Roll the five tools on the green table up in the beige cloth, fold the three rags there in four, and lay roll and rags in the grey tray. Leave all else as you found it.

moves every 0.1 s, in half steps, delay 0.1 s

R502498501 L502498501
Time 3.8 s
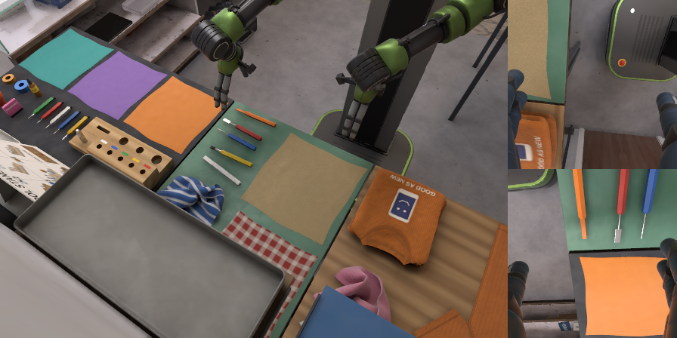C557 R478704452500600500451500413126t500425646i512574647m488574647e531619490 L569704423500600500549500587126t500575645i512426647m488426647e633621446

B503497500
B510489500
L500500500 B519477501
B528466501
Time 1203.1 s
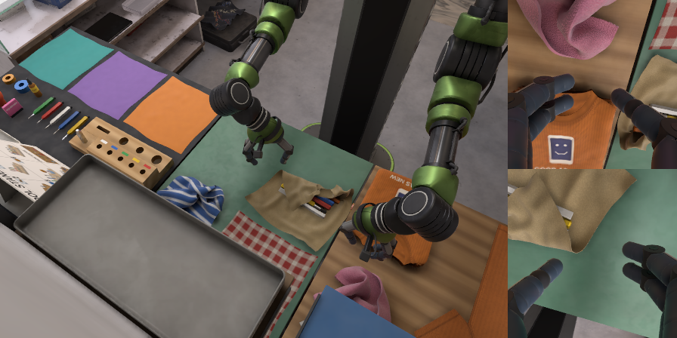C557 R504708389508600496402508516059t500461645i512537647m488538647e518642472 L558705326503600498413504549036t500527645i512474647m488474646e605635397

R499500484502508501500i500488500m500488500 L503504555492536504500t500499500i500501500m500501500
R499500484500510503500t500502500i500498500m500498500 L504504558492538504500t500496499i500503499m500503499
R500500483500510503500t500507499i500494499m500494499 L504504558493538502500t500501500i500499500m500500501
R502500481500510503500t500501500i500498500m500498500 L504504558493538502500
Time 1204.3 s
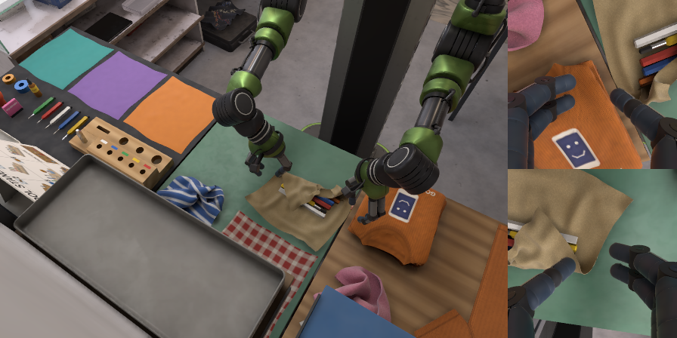C557 R504710379505600498406505533034t500474646i512525647m488525647e516640466 L559708353492599485462511592034t500527646i512476646m488475647e614642421

R505504481500508500500 L502510554485538494500
R503504480502510501500 L502512554483536492500
R503504480502510501500 L503514552482536494500
R505506481502510501500 L503514550482536494500
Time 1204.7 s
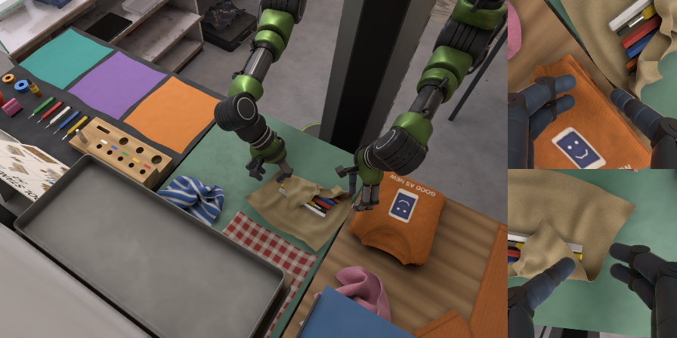C557 R505710375504600498408505538034t500474646i512525647m488525647e515640463 L559710362492597477483521596034t500527646i512476646m488475647e617643429

R506508482500510500500 L503516550483536492500
R506506479499510502500 L503516550482536491500
R506508479499510502500 L503518550482536491500
R506508479500510500500 L503518550480536493500
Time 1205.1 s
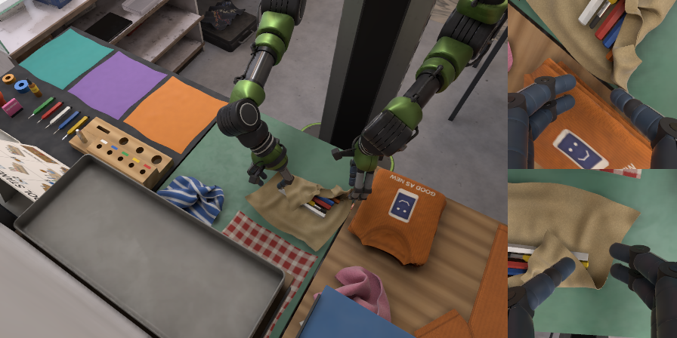C557 R505712372504600498410504543034t500474646i512525647m488525647e515639461 L560713369491595470503531595034t500527646i512476646m488475647e621643433

R507510480500510500500 L503520550482536494500
R507508480500508500500 L502518547484536495500
R505504486 L503512532489526494500
R502502494 L502506517
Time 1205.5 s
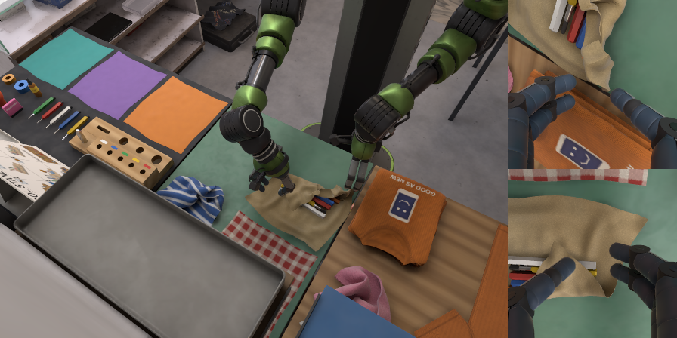C557 R507714368503600498412504548034t500474646i512525647m488525647e515638457 L560717378486591461527541587034t500527646i512476646m488475647e628642439

hold
hold
hold
R521508506500504503500t500498500i500502500m500502500
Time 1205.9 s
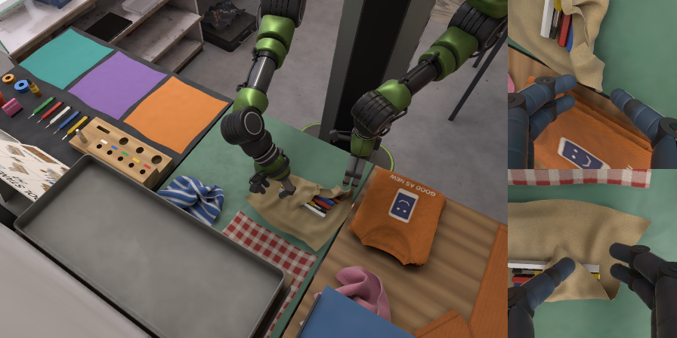C557 R507714367503600498413504548034t500474646i512525647m488525647e515638457 L560717379486591460530542585034t500527646i512476646m488475647e628642439

R542518511502506504500
R558526514502508504500
R558526514502508504500
R550524510502510504500
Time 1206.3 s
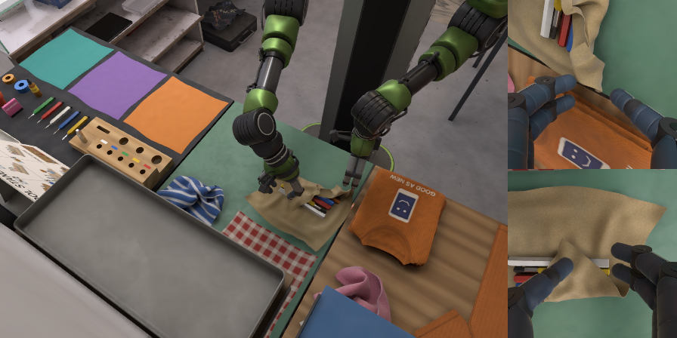C557 R514718369501600500415501552038t500472646i512527647m488527647e518639460 L560717379486591460530542586034t500527646i512476646m488475647e628642439

R541524509502510504500
R530522507502510504500
R521520506502508504500
R512518504
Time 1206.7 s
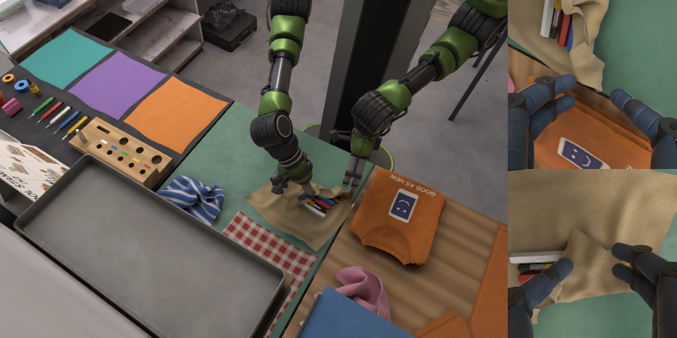C557 R520722370499600501418498557038t500472646i512527647m488527647e520640461 L560717379486591460530542586034t500527646i512476646m488475647e628642439

R508516503
R503512502
R500512503
R499510502
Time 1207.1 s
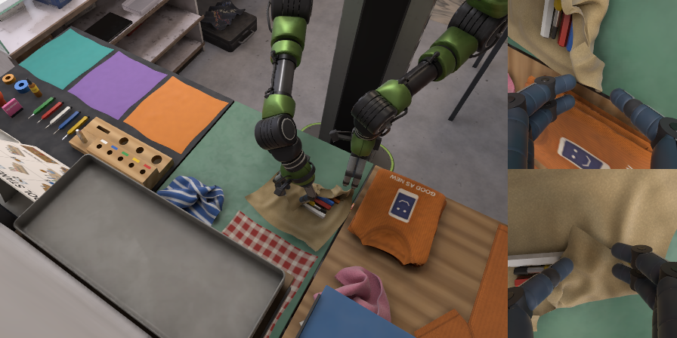C557 R521725371498600502418497558038t500472646i512527647m488527647e520639460 L560717379486591460530542586034t500527646i512476646m488475647e628642439

R499510502
hold
hold
hold
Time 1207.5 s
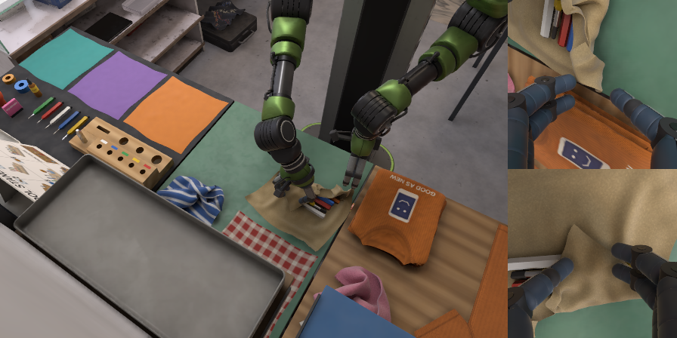C557 R521726370498600501418498558037t500472645i512527647m488527647e520639460 L560717379486591460530542586034t500527646i512476646m488475647e628642439

hold
Rt500499500
hold
hold
R502502501
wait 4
Rt500504501i500494500m500494500
Rt500504500
Rt500504500i500494499
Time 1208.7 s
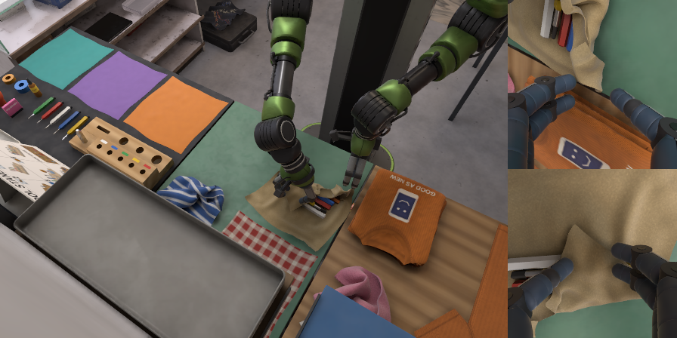C557 R521726370498600501418498558034t500473645i512525647m488525647e520639460 L560717379486591460530542586034t500527646i512476646m488475647e628642439

Rt500505500i500494500m500494500
Ri500494499m500494499
Rt500504500i500495500m500494500
Rt500505500i500495500m500494500
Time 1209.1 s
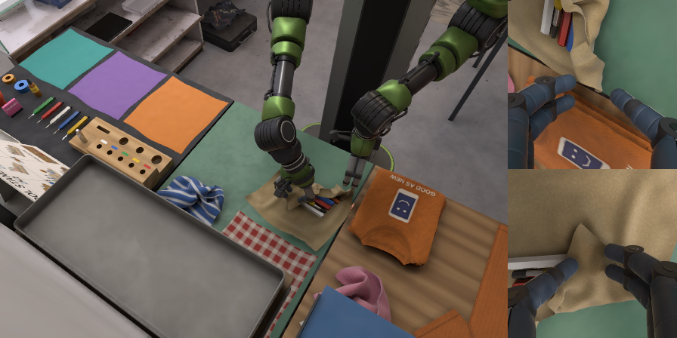C557 R521726370498600501418498558022t500478645i512518647m488518647e520639460 L560717379486591460530542586034t500527646i512476646m488475647e628642439

Ri500495500m500495500
Rt500504500i500495500m500494500
Rt500504500i500495500m500494500
Rt500504500i500495500m500494500
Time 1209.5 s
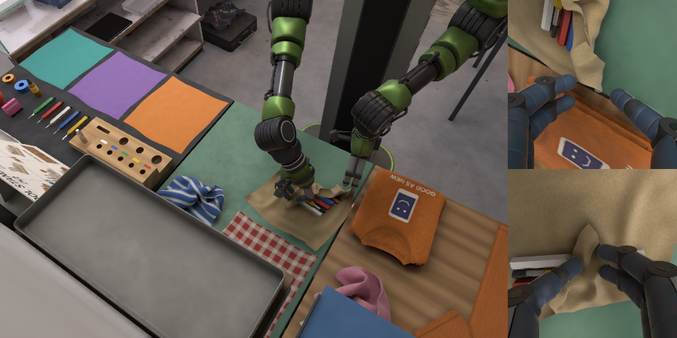C557 R521726370498600501418498558012t500483645i512512647m488512647e520639460 L560717379486591460530542586034t500527646i512476646m488475647e628642439

Rt500504501i500495500m500494500
Rt500504501i500495500m500494500
Rt500504501i500495500m500494500
Rt500505500i500495500m500494500
